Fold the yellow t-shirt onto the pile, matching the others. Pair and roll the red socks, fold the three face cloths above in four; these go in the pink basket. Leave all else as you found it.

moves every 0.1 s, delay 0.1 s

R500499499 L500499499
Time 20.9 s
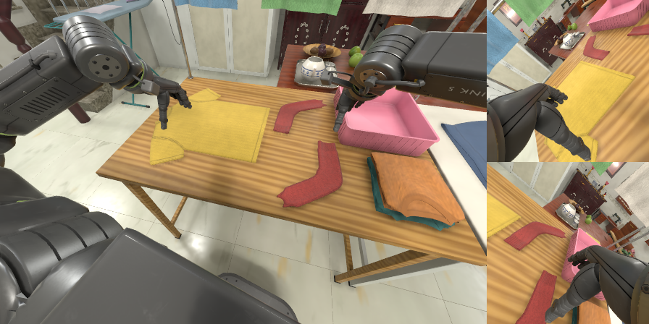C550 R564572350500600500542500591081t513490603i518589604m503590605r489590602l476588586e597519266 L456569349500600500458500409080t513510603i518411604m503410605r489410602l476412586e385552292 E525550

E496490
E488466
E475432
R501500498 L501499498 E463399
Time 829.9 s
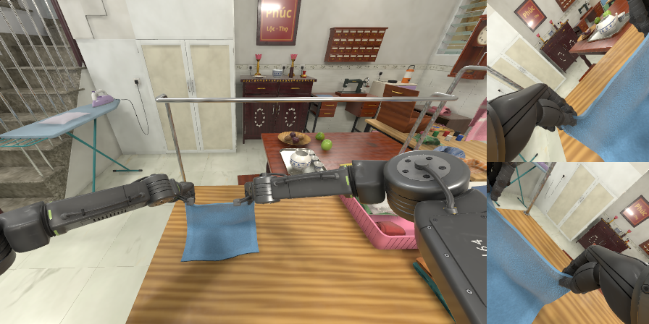C532 R505616369496599515479484597000t514535604i519544606m506545607r489538602l477540592e573546306 L452616369502599515485515402000t512466606i519457606m502458606r489462602l477460592e394563287 E500532

hold
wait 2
R501499499501500500500 L501500495501499500500
R502500499502500500500 L502500491503498500500
R503501499504499500500 L502501485505498500500
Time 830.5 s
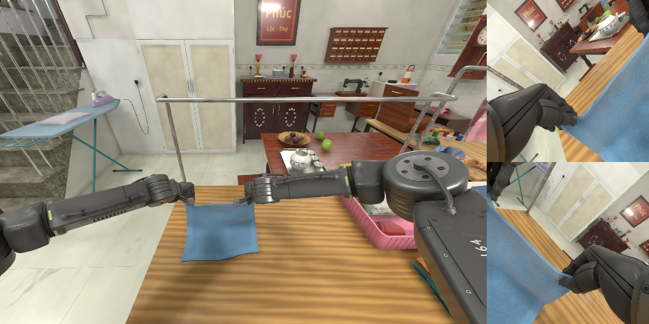C532 R505616370496599516479484596000t514535604i519544606m506545607r489538602l477540592e572546306 L452616369502599516485516402000t512466606i519457606m502458606r489462602l477460592e394563287 E500532

R503503499505499501500 L503503481506497500500
R503505498506499501500 L503505478507497499500
R503506498507499501500 L503507477507497499500
R503508495507499501500e507511499 L503508478507498499500
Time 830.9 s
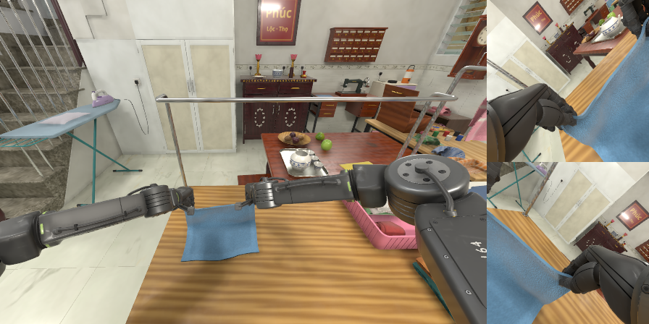C532 R506617370495598521478479595000t514535604i519544606m506545607r489538602l477540592e574547306 L452617364502598522488522403000t512466606i519457606m502458606r489462602l477460592e391565284 E500532

R503510492507499502500e507511499 L502510479506499499500
R503512487507499502500 L502512480506499500500
R503514484507499502500 L502514481506499500500
R503515481506499502500 L502515481506499500500
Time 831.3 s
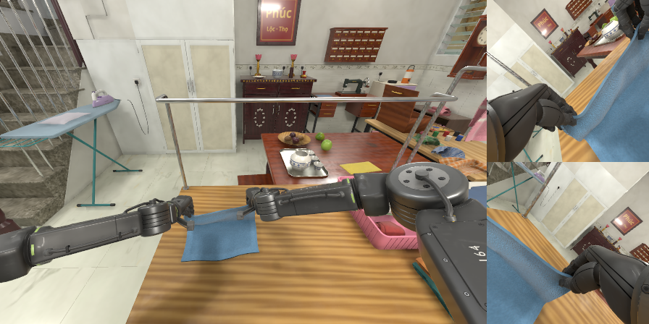C532 R506621368494596528478471593000t514535605i519544606m506545607r489538602l477540592e576551306 L453621358503596529490529405000t512466606i519457606m502458606r489462602l477460592e389569280 E500532

R502516480506499502500 L502516481506499499500
R502516480506499502500 L502516481507499499500
R502516481507499502500 L501516482507499499500
R502516482507499502500 L501516482508499500500
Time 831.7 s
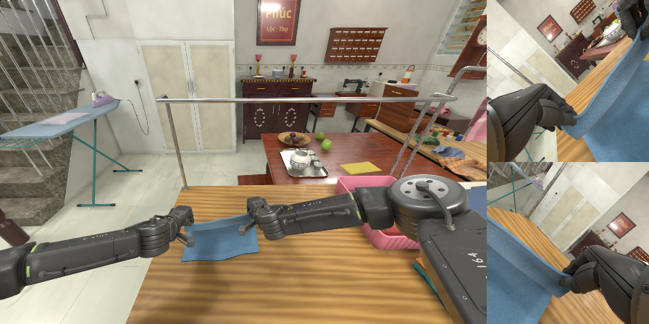C532 R507626362492594534477465591000t514535605i519544606m506545607r489538602l477540592e579557305 L454626352503594535491535407000t512465606i519457606m502458606r489462602l477460592e387573277 E500532

R502516482507499502500e505519497 L501516482508499500500
R503516482507499502500 L502516482508499500500
R502516482508499502500 L502516482507499499500
R502516482508499502500 L502516482507500499500
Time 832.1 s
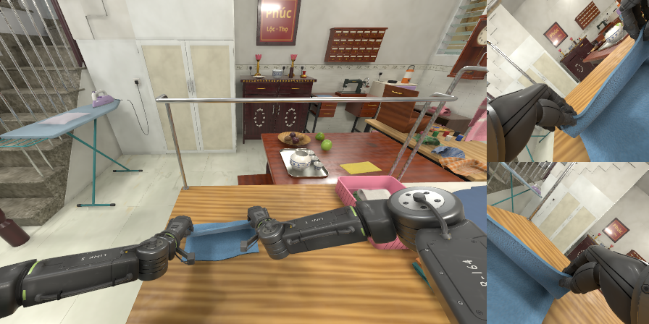C532 R507631357489591541477458588000t514535605i519544606m506545607r489538602l477540592e581563304 L454631347503590543492543410000t512465606i519457606m502458606r489462602l477460592e386578274 E500532

R502516482507499502500 L501516482507500499500e500512493
R502516482507499502500 L501516482508500500500
R501516482507499502500 L501516482507500500500
R501514485506500502500 L501513485507500500500
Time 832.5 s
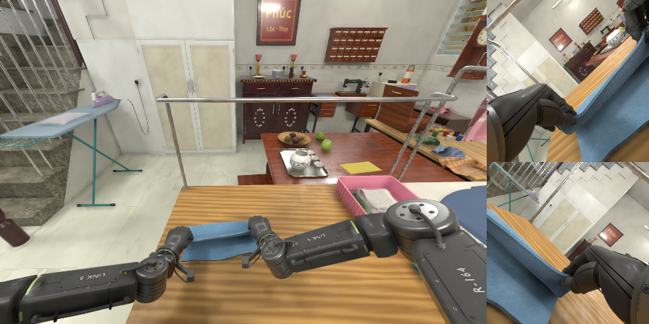C532 R507635352487587548477451584000t514535605i519543606m506545607r489538602l477540592e583569302 L454636342503587550493550414000t512465606i519457606m502458606r489462602l477460592e386582271 E500532

R501511488505500501500 L501511487
R501507492 L500507492503500500500
hold
L500501498
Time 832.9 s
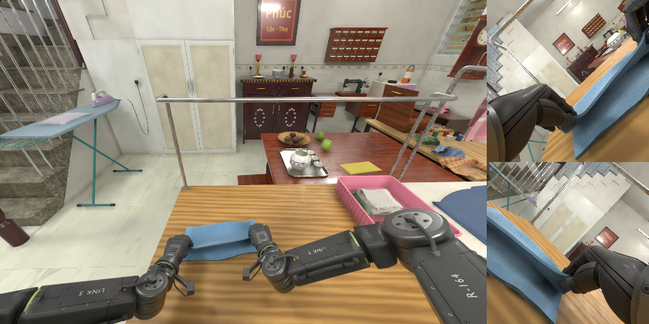C532 R507639349486584552478446581000t514535605i519543606m506545607r489538602l477540592e583574301 L454639339504584554493554416000t512465606i519457606m502457606r489462602l477460592e386585270 E500532

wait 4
R500499500 L499499500
hold
hold
L500500499
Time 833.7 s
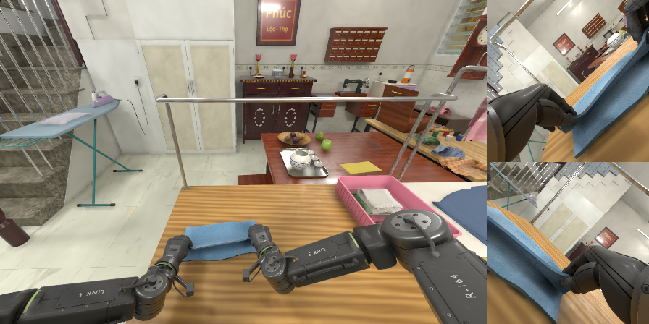C532 R507639349486584552478446581000t514535605i519543606m506545607r489538602l477540592e583575301 L454639339504584554493554416000t512465606i519457606m502457606r489462602l477460592e386585269 E500532

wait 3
R501500497501500501500 L500500498501500500500
R501502496502500501500 L500501496502500499500
R501504493503500501500e504511495 L500503493
R501506491503500501500e504516493 L501504490503500499500
